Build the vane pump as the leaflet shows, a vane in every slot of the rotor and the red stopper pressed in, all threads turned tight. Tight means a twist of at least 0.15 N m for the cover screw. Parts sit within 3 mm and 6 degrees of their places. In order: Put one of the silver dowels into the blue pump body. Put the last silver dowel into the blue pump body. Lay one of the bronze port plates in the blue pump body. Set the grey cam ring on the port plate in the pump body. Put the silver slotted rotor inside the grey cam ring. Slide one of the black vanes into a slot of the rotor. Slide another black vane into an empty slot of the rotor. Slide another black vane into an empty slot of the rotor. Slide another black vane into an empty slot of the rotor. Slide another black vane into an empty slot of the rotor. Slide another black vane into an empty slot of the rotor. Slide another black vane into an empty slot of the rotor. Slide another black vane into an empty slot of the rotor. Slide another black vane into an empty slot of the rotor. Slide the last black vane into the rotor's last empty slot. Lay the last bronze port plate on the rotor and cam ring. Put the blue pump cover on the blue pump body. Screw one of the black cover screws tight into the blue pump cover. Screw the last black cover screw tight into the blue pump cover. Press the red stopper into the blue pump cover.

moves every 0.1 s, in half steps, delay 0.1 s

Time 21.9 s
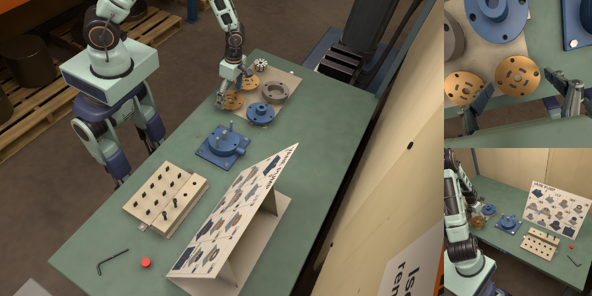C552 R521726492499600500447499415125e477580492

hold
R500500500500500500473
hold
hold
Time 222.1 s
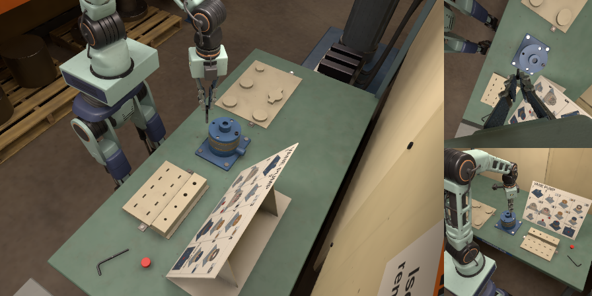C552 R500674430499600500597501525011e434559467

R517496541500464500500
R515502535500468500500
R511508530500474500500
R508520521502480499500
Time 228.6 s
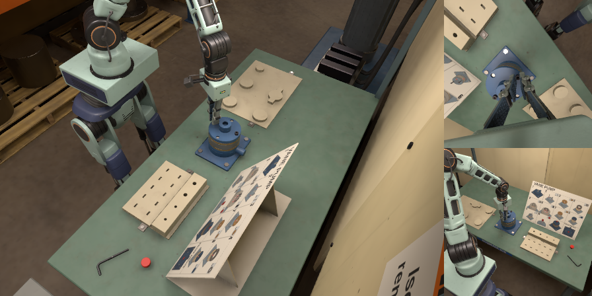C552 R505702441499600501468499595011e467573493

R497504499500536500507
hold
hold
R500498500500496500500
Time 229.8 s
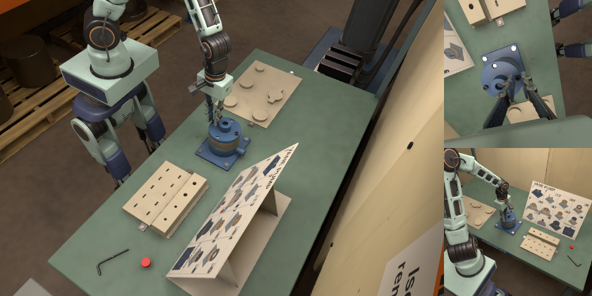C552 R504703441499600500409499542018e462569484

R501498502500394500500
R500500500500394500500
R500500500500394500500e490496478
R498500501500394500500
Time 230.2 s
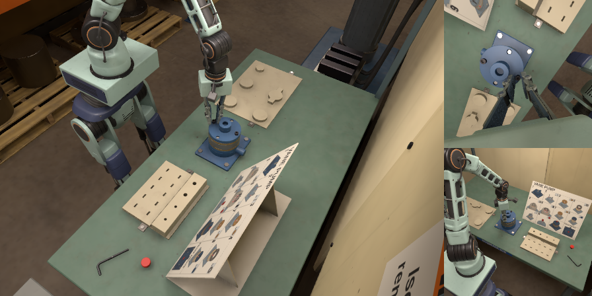C552 R505702441499600500407499463018e459567478

R498500501500396500500
R500498500500396500500
R502500499501394502500
R500500500501396502500
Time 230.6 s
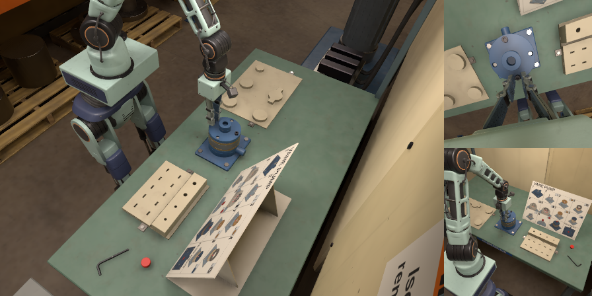C552 R504702441499600500462500408018e456566473

R500500500502396499500
R500500500502396499500
R500500500500392500500
R500500500500392500500
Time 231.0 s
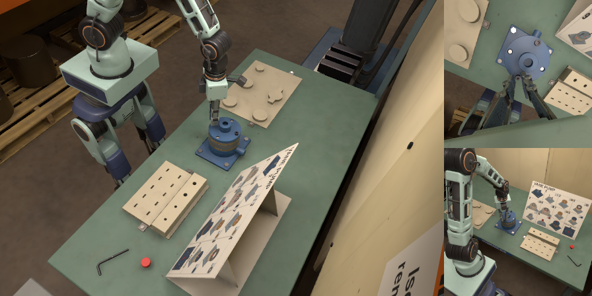C552 R505702441499600501539501408018e454566468

R498500501500396500500
R500498500500394500500e493500488
R500500500500394500500
R500500500500394500500
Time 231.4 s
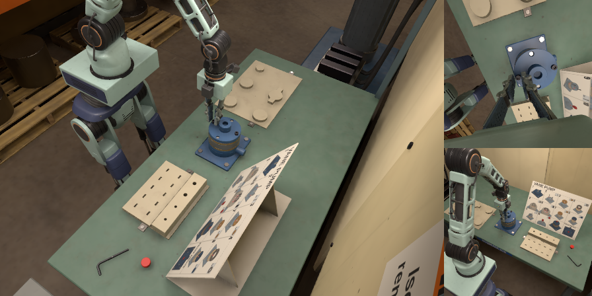C552 R505702441499600500593501464018e452565464

R498500501500396500500
R500500500500398500500
R500500500500414500500
R500500500500436500500
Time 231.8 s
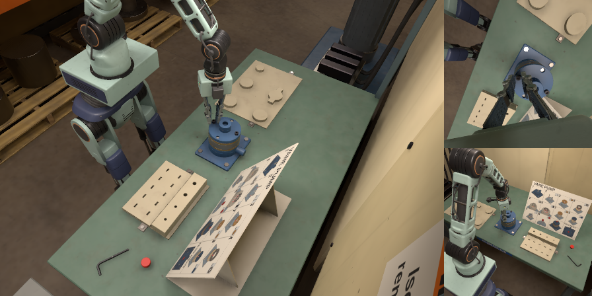C552 R504702441499600500595501532018e451566461

R500500500500464500500
hold
hold
R500500500502502499482
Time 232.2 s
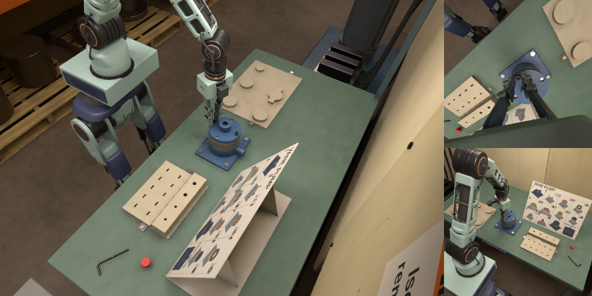C552 R505702441499600500581501559018e450566459

hold
R500500500500500500500
hold
hold
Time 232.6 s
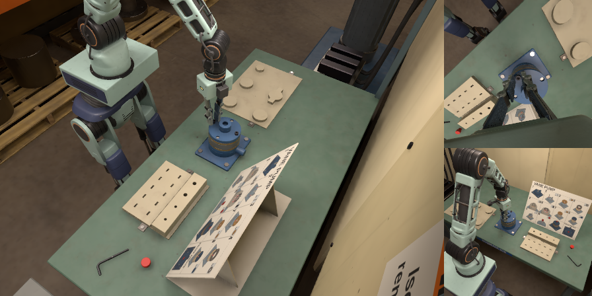C552 R505702441499600500581500559018e450566459

hold
hold
hold
hold
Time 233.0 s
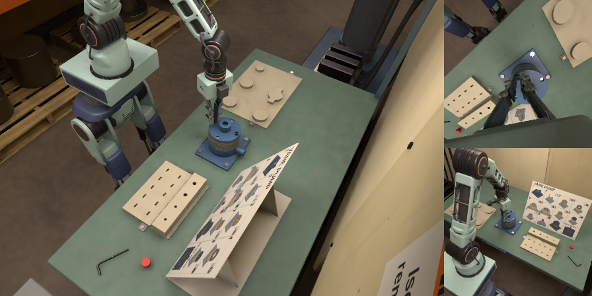C552 R505702441499600500581500559011e450566459

hold
R500500500500524500500
R500500500500552500500
R500500500500578500500
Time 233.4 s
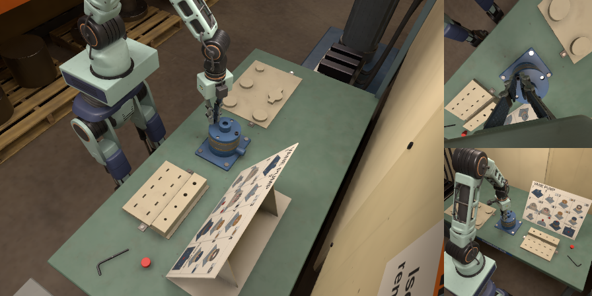C552 R505702441499600500588501548011e450566459

R500500500500596500500
R500500500500602500500
R499500498500606500500
R499500498500608500500
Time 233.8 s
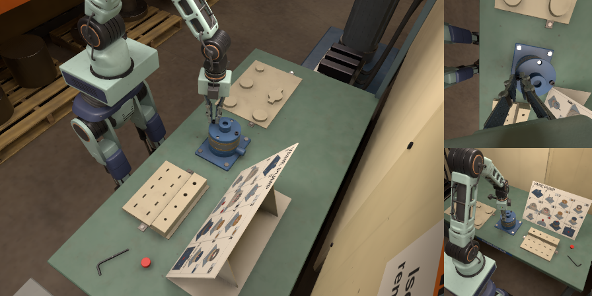C552 R505702441499600501595501469011e452565464

R499500498500606500500e512500527
R500500500500606500500
R498500501499606503500
R498498501501604502500
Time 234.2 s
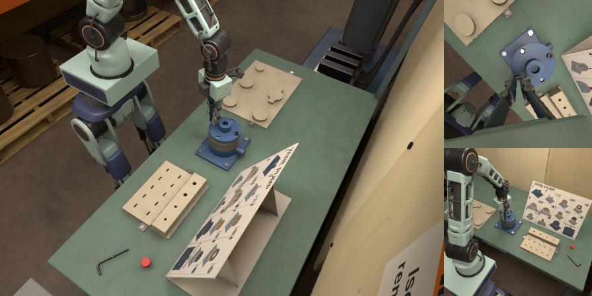C552 R505702441499600500552501415011e454565468

R498500501500606500500
R498500501500606500500
R498500501500606500500
R498500501501604502500
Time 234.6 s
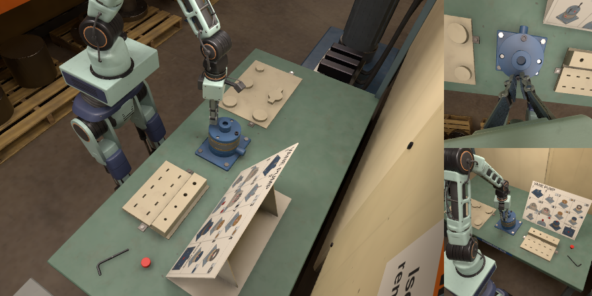C552 R505702441499600500466500406011e456566473

R498500501501606502500
R498500501500606500500
R498500501500606500500e514506531
R498500501500606500500
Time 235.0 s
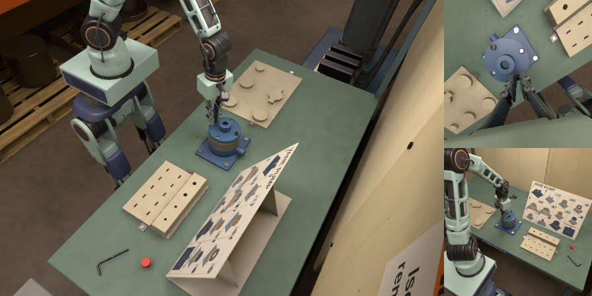C552 R505702441499600501409500459011e459567478

R499500503499606503500
R499500503501604502500
R499500503500606500500
R499500503500606500500
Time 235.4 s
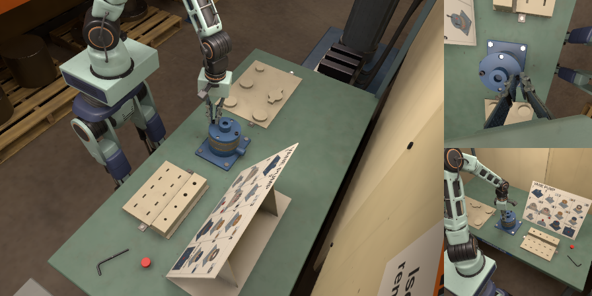C552 R504702441499600500407499537011e462569485

R501500502500604500500
R501500502500604500500
R501500502500602500500
R501500502501586502500e520518535
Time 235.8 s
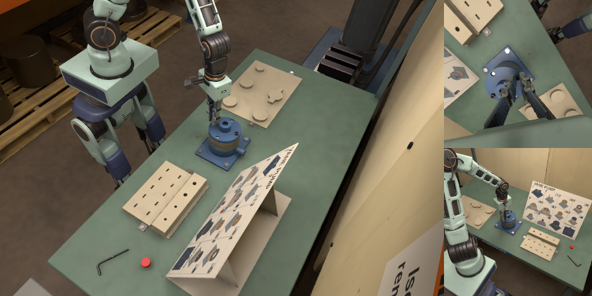C552 R504702441499600500461499592011e466572491

R501500502500564500510
R501500502500536500507
hold
hold
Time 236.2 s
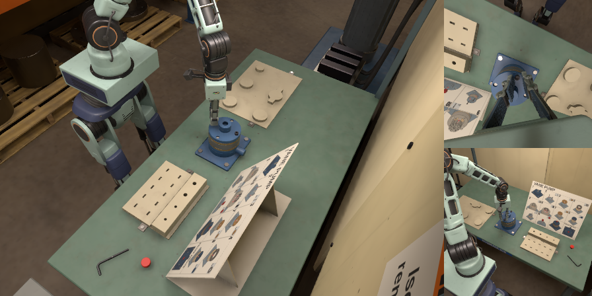C552 R505702441499600501491499600018e468574495

R499500498500494500500
R499500498500474500500
R499500498500450500500
R500500500500424500500
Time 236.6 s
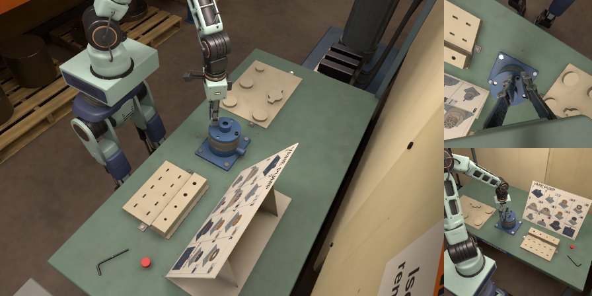C552 R504702441499600501477499597018e467573494

R500498500500404500500
R500498500500396500500
R500500500500396500500
R500500500500396500500
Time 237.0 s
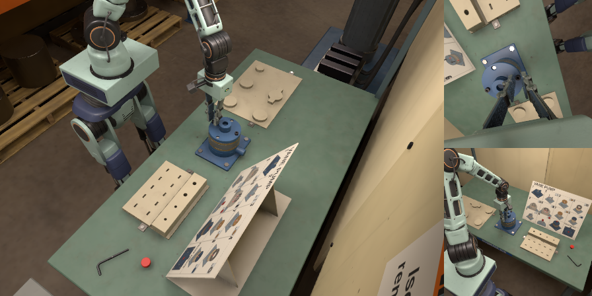C552 R504702441499600500419499558018e464570487

R500500500500396500500
R500500500500396500500
R500500500500394500500
R500500500500394500500
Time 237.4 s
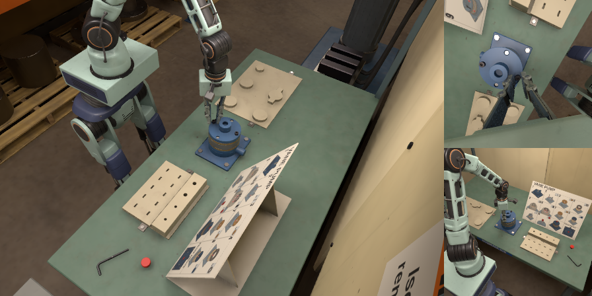C552 R505702441499600500404499473018e459567479

R500500500502394499500e490496480
R500498500502396499500
R500500500500396500500
R500500500500394500500
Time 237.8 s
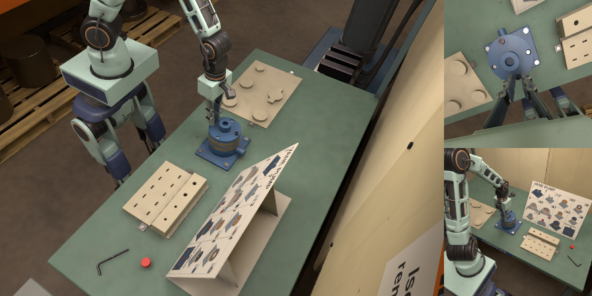C552 R505702441499600501444500417018e458567476

R500500500500394500500
R500500500500396500500
R500500500500396500500
R500500500500394500500
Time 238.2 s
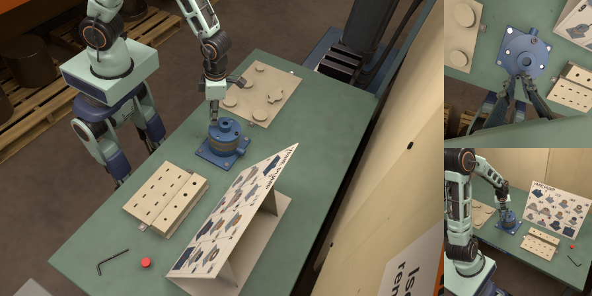C552 R504702441499600500520501402018e455566471

R500500500500394500500
R500500500500396500500
R500500500500394500500
R500500500500396500500
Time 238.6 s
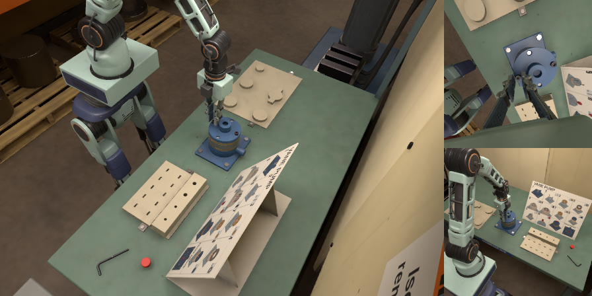C552 R505702441499600500589501455018e452566465

R500500500500396500500
R500500500500396500500
R500500500501398502500
R498500501501414502500e498500488
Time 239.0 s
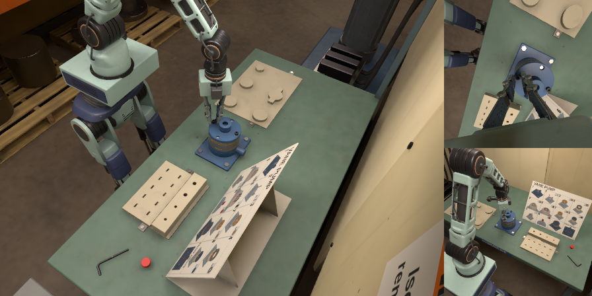C552 R505702441499600500595501531018e451566460

R500500500502436499500
R501500502502466499500
R500500500500488500500
hold
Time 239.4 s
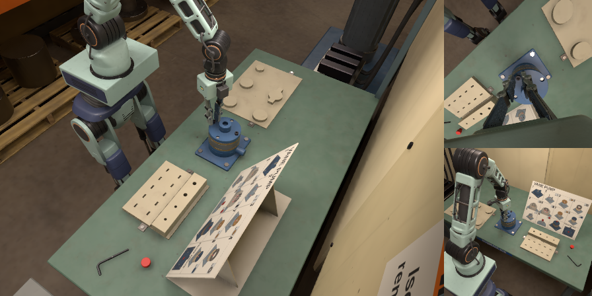C552 R505702441499600501581501559018e450566459

R500500500500502500482
hold
hold
hold
